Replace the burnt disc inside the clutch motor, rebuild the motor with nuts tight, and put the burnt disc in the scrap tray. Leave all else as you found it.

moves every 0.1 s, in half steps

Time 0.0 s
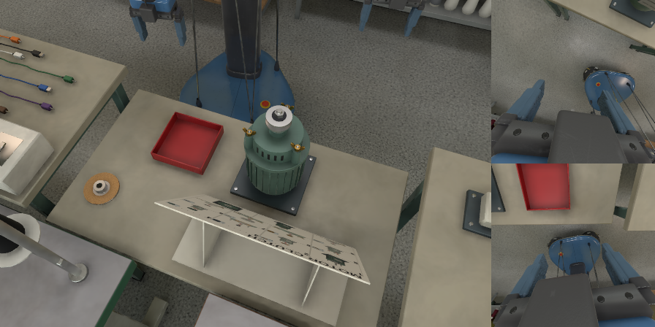C560 R442660436500600500402500520094e430614514 L577649429500600500402500520094e544614497

hold
R486496506498500499500
R459490517496498501500
R434486526493496502500
R415482535491496502500
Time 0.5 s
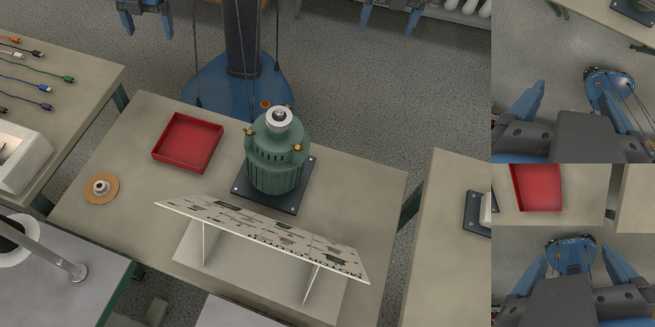C560 R431658440499600496402500518094e427616519 L577649428500600500402500520094e544614497

R405480541489494503500
R405480541489494503500 L499498502
R405480541489496503500
R403480538489496503500
R403480538491494503500
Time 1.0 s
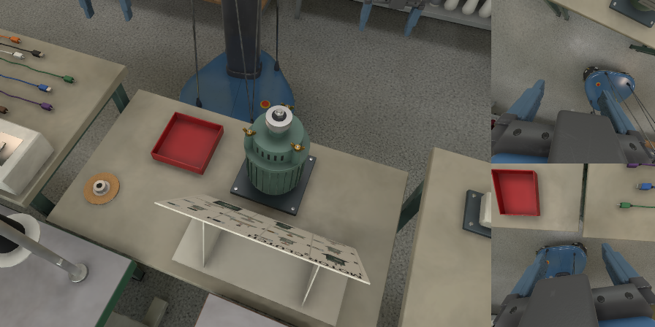C560 R404652451499599485401501513094e422619533 L577649429500600500402500520094e544614497

R403478540491494503500
R401478540489496503500
R401480540489496503500
R403480540489494503500
R403478538489494503500
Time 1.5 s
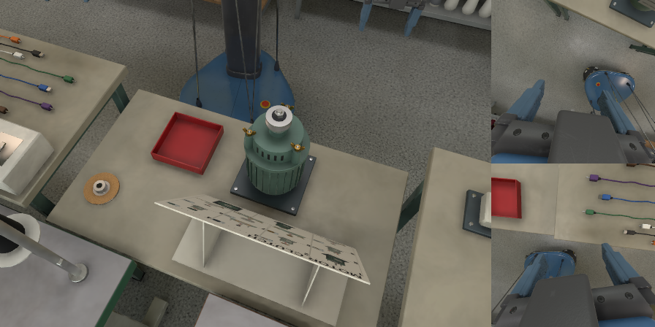C560 R377646461498596474400500508094e419620538 L577649429500600500402500520094e544614497

R405478539489496501500
R408480537491496502500
R420484531493496502500
R441486522493498502500
R466492515
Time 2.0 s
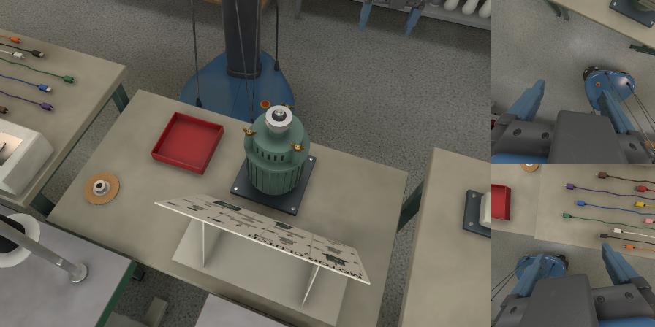C560 R356642469499594466400500504094e413619537 L577649429500600500402500520094e544614497

R488496507
R498498499
hold
hold
R500500500500498500500 B501502500
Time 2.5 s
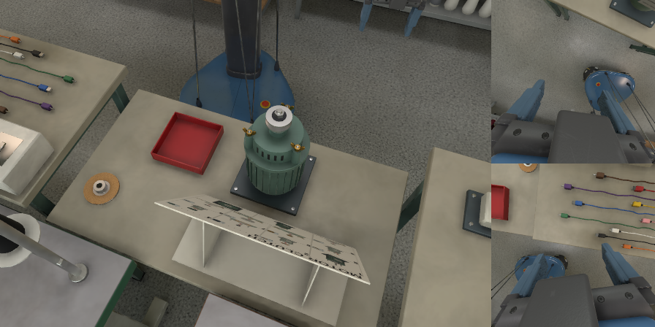C560 R355641469499594466400500504094e412619537 L577649429500600500402500520094e544614497

B505507500
B510514500
B515521500
R506498493 B519528500
B523534500
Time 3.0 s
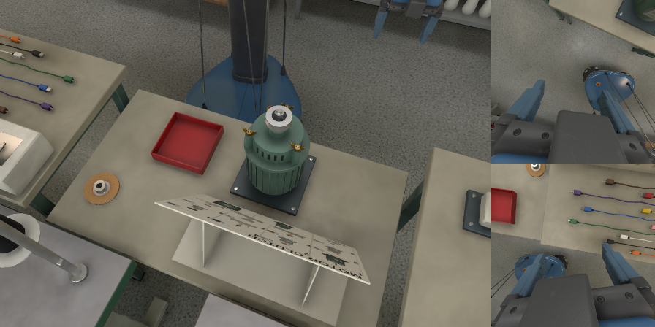C560 R362642462499594466400500503094e419619529 L584649421500600500402500520094e551614489

B527540500
B531544500
B533547500
B535550500
B536553500
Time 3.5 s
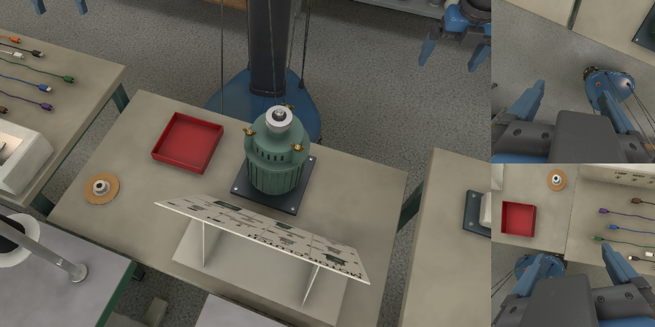C560 R386641437499594466400500503094e440619507 L608649396500600500402500520094e573614467

B537554500
B537554500
B537553500
B536552500
B534549500
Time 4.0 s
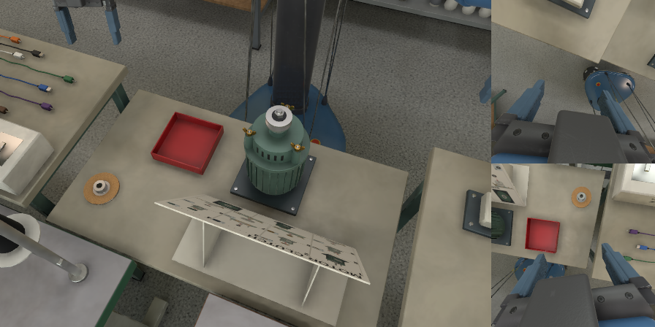C560 R409641413499594466400500503094e466619481 L631649373500600500402500520094e598614441

B531546500
B528541500
B525536500
B521530500
B517524500
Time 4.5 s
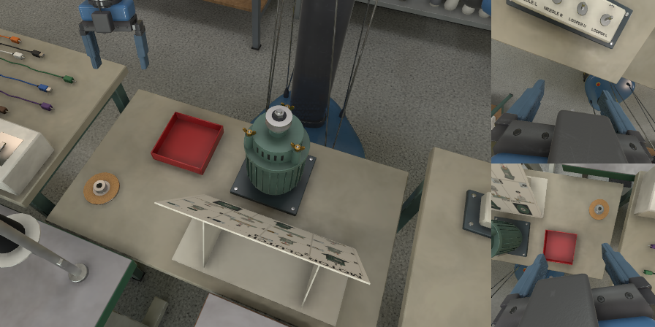C560 R429641393499594466400500504094e484619461 L651650352500600500402499520094e616614422

B512518500
B507511500
hold
hold
hold
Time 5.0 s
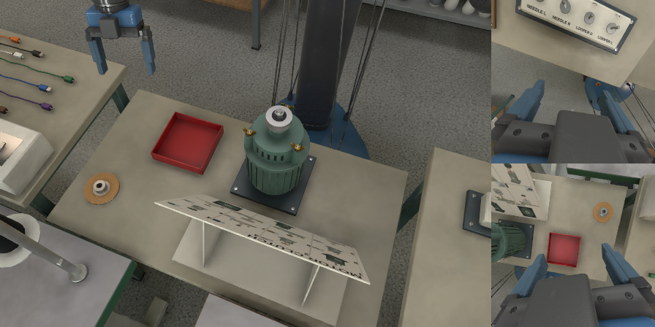C560 R432641390499594466400500504094e488619457 L654649349500600500402500520094e620614418

hold
hold
hold
L477502501496512499460
L445498509493526496460
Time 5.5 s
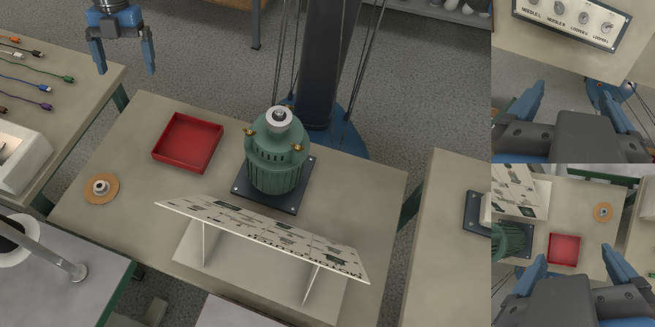C560 R432641390499594466400500503094e488619457 L652649349500600499403500523094e619615419

L418496516491538495460
L403496519491544495460
L396498520495548496461
L395500517496550499500
L397500518498550499500
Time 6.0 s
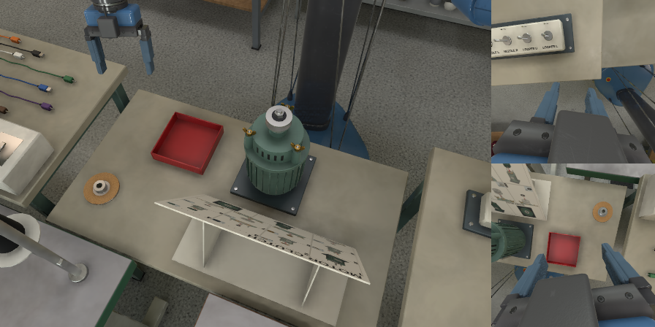C560 R431641390499594466400500504094e488619457 L622649354502600491424507565039e609619431

L397500518500548500500
L394500519500548500500
L394500521500550500500
L394498521500550500500
L394498521502550501500
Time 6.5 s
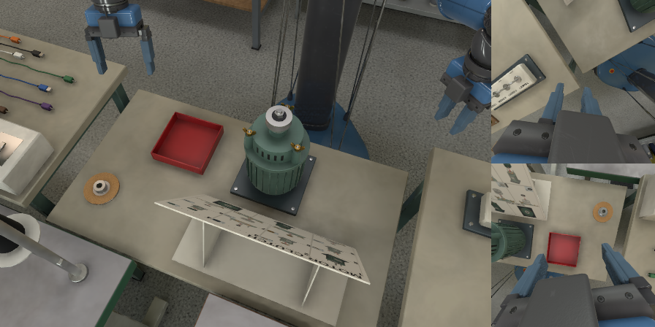C560 R432641390499594466400500504094e488619457 L596649358500600491458508590032e605620437

L392498518502550501500
L395500517500550500500
L394500519500550500500
L394498519500548500500
L392498518500548500500
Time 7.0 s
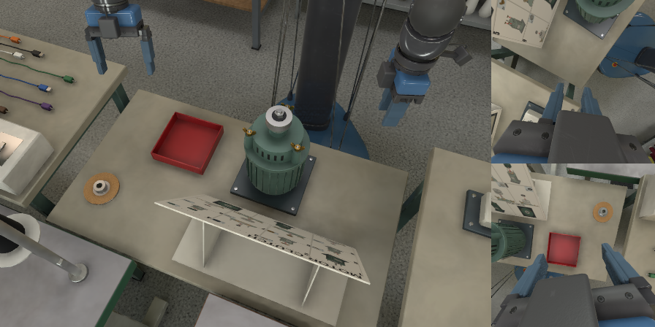C560 R432641390499594466400500504094e488619457 L564648364497600492509508599032e601619435

L392500518500550500500
L392498518502550501500
L394498519502548499500
L396498520504550495500
L396498520506550493500
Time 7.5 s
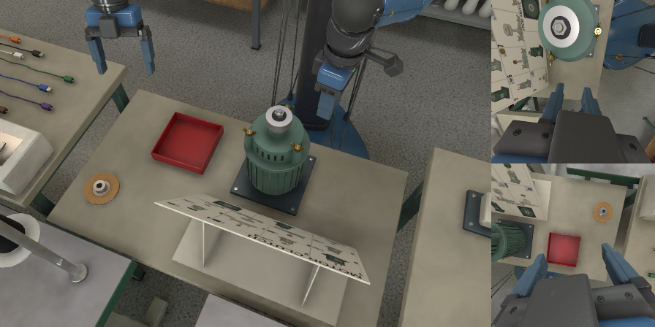C560 R432641390499594466400500504094e488619457 L535648369498600496555505584032e590616427

L398498520508548494500
L405498520506544495500
L425498515502534499500
L447496509502524501500
L474498505502514501500
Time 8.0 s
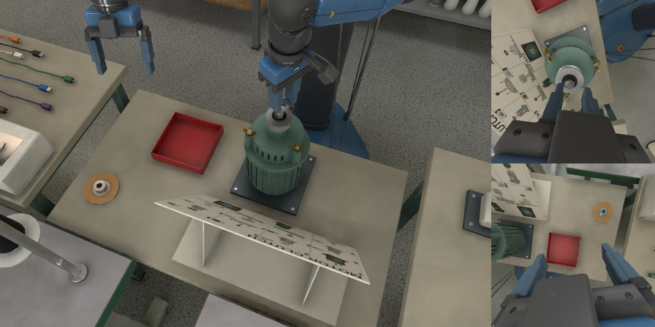C560 R431641390499594466400500504094e488619457 L515648372500600500578500562032e575610421

hold
L501498498499500502500
L501498498
hold
L497504495500498500500
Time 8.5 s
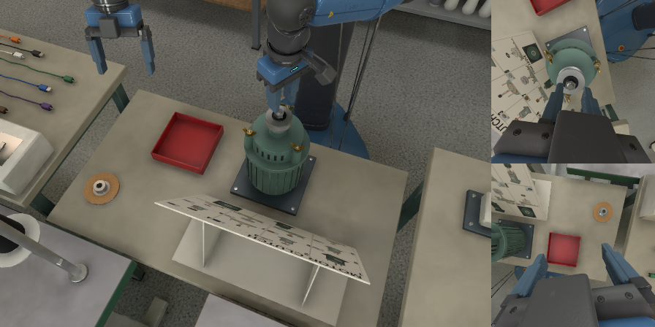C560 R432641390499594466400500503094e488619457 L514648372500600500579500561032e574610420

L496512493500496500500
L497524495500496500500
L501532498
L500528500
L500520500
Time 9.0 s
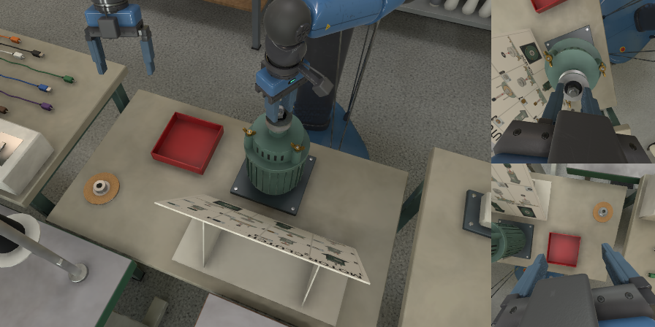C560 R432641390499594466400500504094e488619457 L513654371500600500578500563032e574610420

L500510500
hold
hold
L500498500500500500468
hold
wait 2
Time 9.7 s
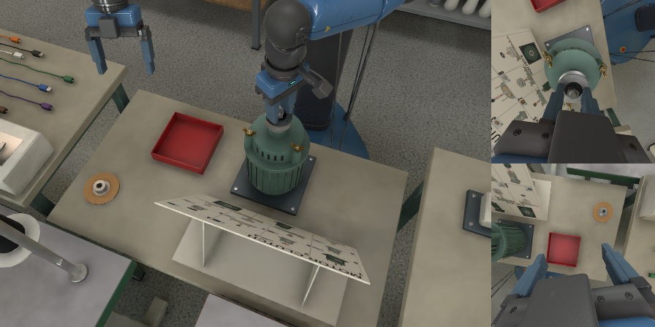C560 R432641390499594466400500503094e488619457 L513655371500600500578500563024e575610420

hold
hold
hold
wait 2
L500500500500454500500
L500500500500410500500
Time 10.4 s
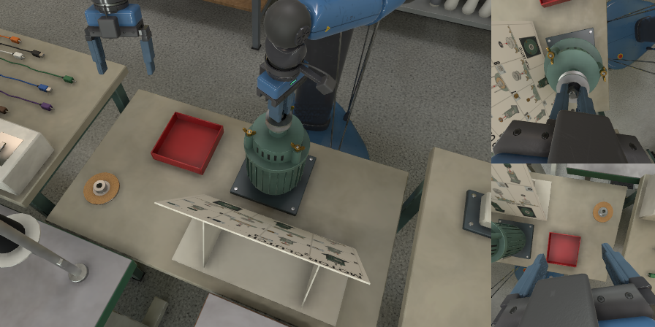C560 R432641390499594466400500503094e488619457 L513655371500600500561500579018e575610420

L500500500500394500500
L498500499500392500500
L498500499500394500500
L498500499500394500500
L498500499500394500500
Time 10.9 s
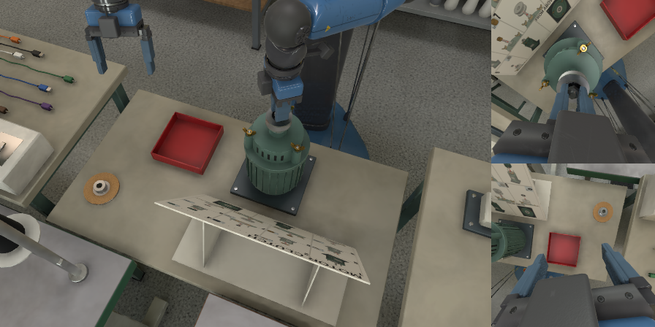C560 R432641390499594466400500503094e488619457 L513655371500600500464500593018e575610420

L498500499500394500500
L499500498500392500500
L499500498500392500500
L499500498500394500500
L499500498500394500500
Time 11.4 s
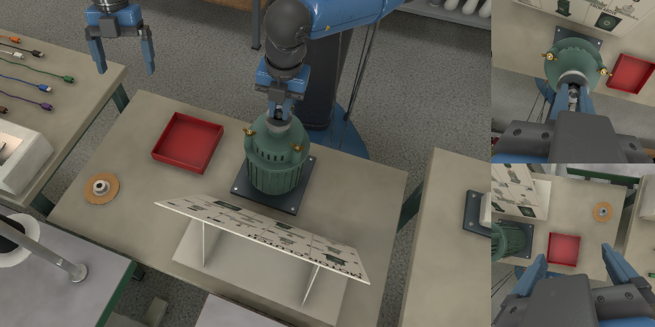C560 R432641390499594466400500504094e488619457 L513655372500600500402500518018e575610420

L499500498500394500500
L501500498500394500500
L501500498500394500500
L501500498500392500500
L501500498500392500500
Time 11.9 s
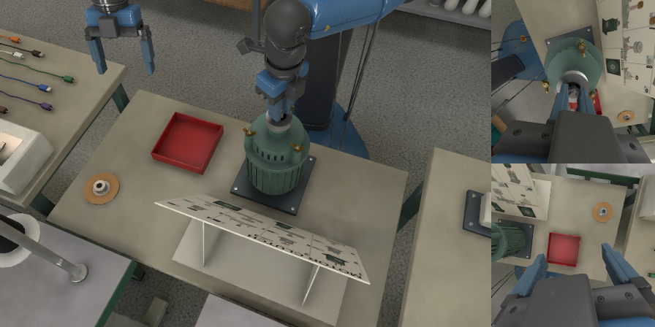C560 R432641390499594466400500504094e488619457 L513655372500600500426500433018e575610421

L501500498500394500500
L501500498500394500500
L501500498500394500500
L501500498500394500500
L501500498500400500500
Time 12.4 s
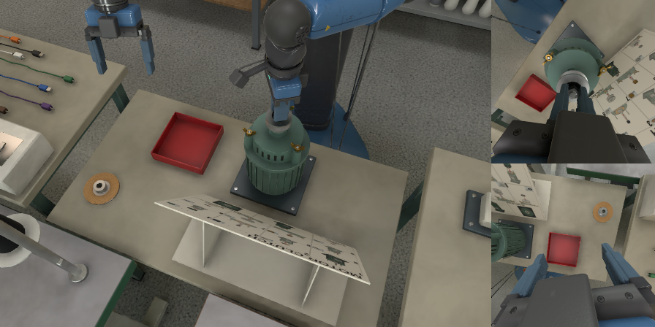C560 R432641390499594466400500504094e488619457 L513655371500600500528500404018e575610420

L500500500500438500500
hold
L502500501500498500500
hold
L502500501500500500511
hold
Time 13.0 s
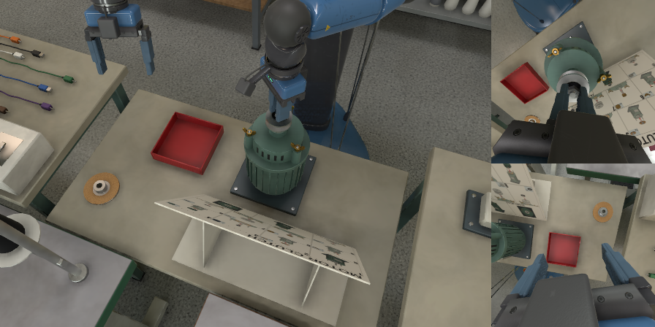C560 R431641390499594466400500504094e488619457 L513655371500600500545500411018e575610421

hold
hold
L500500500500506500500
L498500499500544500500
L498498499500584500500
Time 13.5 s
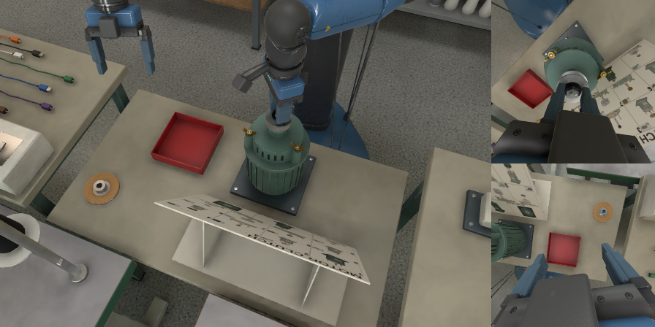C560 R432641390499594466400500503094e488619457 L513655371500600500531500405029e575610421

L500498500500602500500
L500500500500604500500
L502500501500604500500
L500500500500606500500
L500500500500606500500
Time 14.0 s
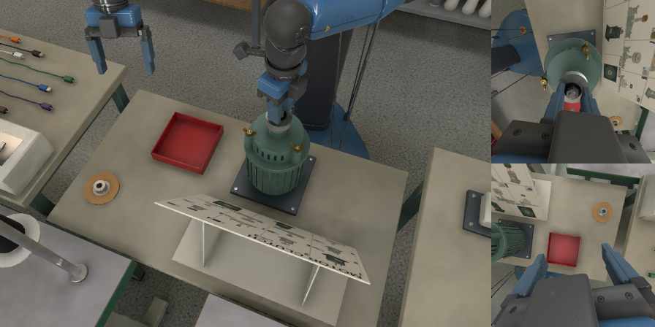C560 R432641390499594466400500503094e488619457 L513655371500600500430500429029e574610420

L500498500500604500500
L500498500500604500500
L500500500500604500500
L500500500500604500500
L502500501500604500500
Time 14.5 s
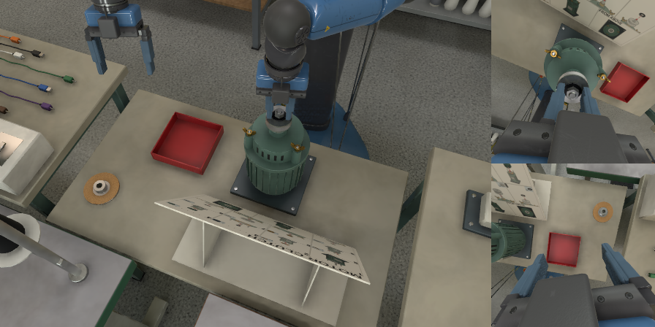C560 R432641390499594466400500503094e488619457 L513655371500600500402500521029e574610420

L502500501500606500500
L499500502500606500500
L499498502500604500500
L500498500500604500500
L500500500500604500500
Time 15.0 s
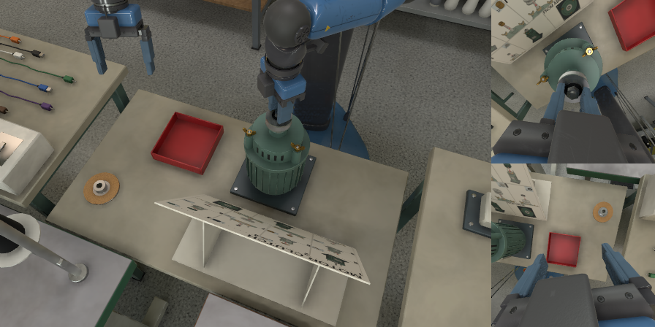C560 R432641390499594466400500503094e488619457 L513655371500600500456500590029e574610420

L500500500500604500500
L500500500498604499500
L500500500498606499500
L500500500500606500500
L500498500500604500500
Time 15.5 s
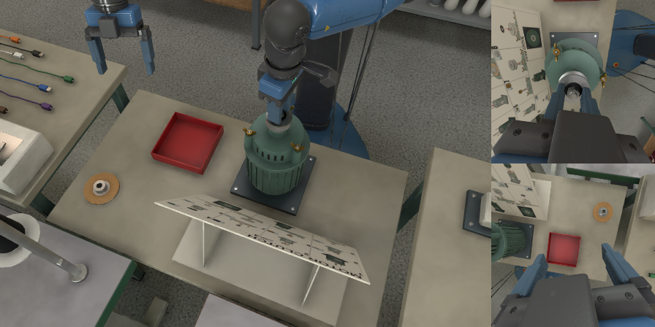C560 R432641390499594466400500503094e488619457 L513655371500600500561500579029e574610421

L500498500500604500500
L502500501500604500500
L502500501500604500500
L500500500500598500500
L500500500500560500500
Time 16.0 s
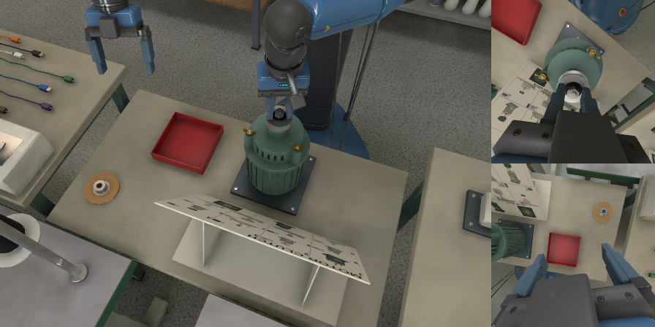C560 R432641390499594466400500504094e488619457 L513655371500600500600500498029e575610420

L500498500500520500500
hold
L500500500500500500471
hold
hold
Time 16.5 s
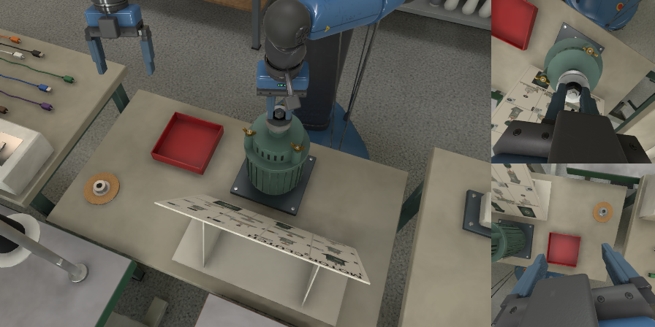C560 R432641390499594466400500503094e488619457 L513655371500600500600500494020e574610420

hold
hold
hold
L500498500500492500500
L500498500500456500500
L500498500500416500500
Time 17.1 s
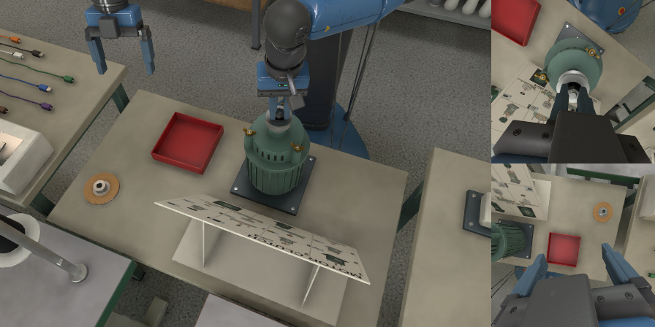C560 R432641390499594466400500503094e488619457 L513655371500600500600500509018e574610420

L500498500500398500500
L500498500500396500500
L500498500500396500500
L500498500500394500500
L498498499500394500500
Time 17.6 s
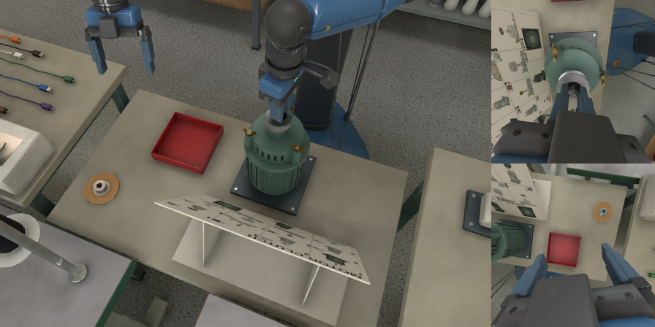C560 R432641390499594466400500503094e488619457 L513655371500600500547500588018e575610421

L498498499500396500500
L498498499500396500500
L498498499500396500500
L498498499500394500500
L498498499500394500500
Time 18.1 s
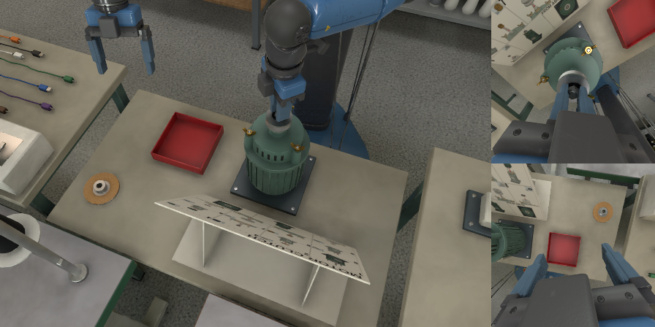C560 R432641390499594466400500503094e488619457 L513655372500600500450500587018e575610421

L499498498500396500500
L499498498500396500500
L499498498498396499500
L499498498498394499500
L499498498499394502500
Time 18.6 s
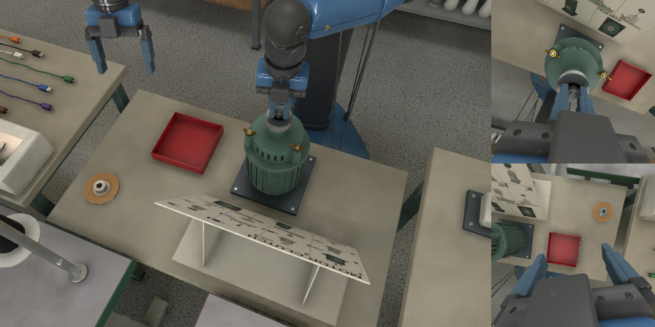C560 R432641390499594466400500504094e488619457 L513655372500600500400500505018e574610421

L499498498499396502500
L501498498500396500500
L501498498500394500500
L501498498498394499500
L501498498500396500500
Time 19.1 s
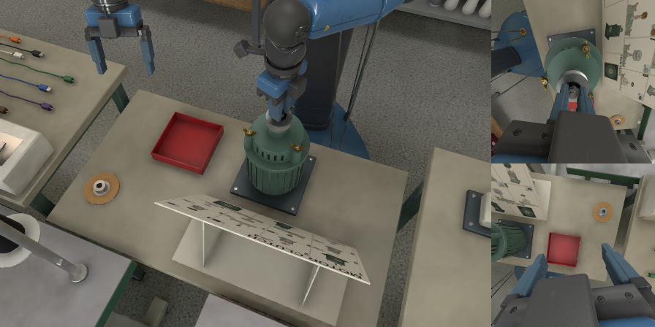C560 R432641390499594466400500504094e488619457 L513655372500600500443500418018e574610421

L501498498500396500500
L501498498500396500500
L502498499500396500500
L502498499500402500500
L502498501500438500500
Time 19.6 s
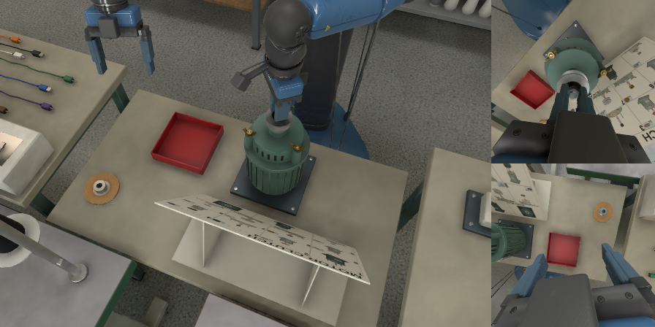C560 R431641390499594466400500504094e488619457 L513655371500600500536500407018e575610420

hold
hold
hold
L502500501500500500511
hold
hold
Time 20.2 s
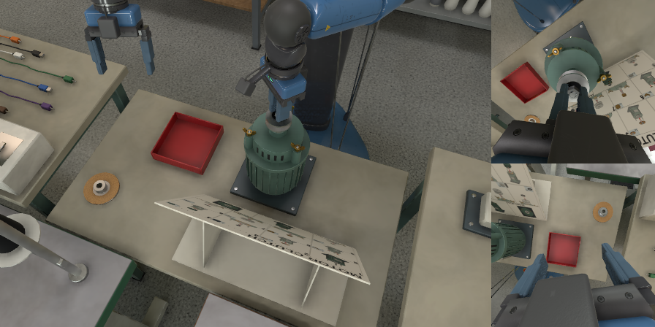C560 R432641390499594466400500503094e488619457 L513655371500600500545500411019e575610421

hold
L500498500
hold
L500500500500524500500
L500500500500566500500
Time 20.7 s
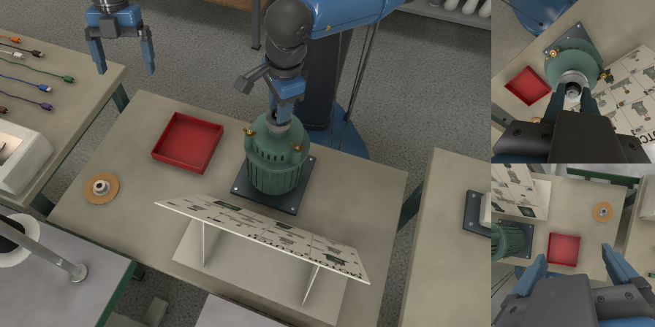C560 R432641390499594466400500503094e488619457 L513655371500600500531500405029e575610420

L500500500498596499500
L500498500498604499500
L500500500500604500500
L500500500500604500500
L500500500500604500500
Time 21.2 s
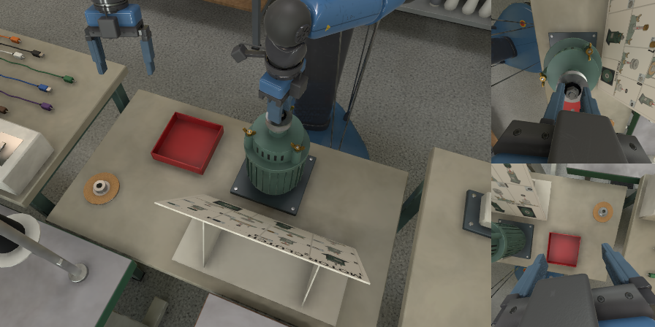C560 R432641390499594466400500504094e488619457 L513655371500600500446500416029e575610421

L500498500500606500500
L500498500500606500500
L502500501500604500500
L502500501500604500500
L500500500498604499500
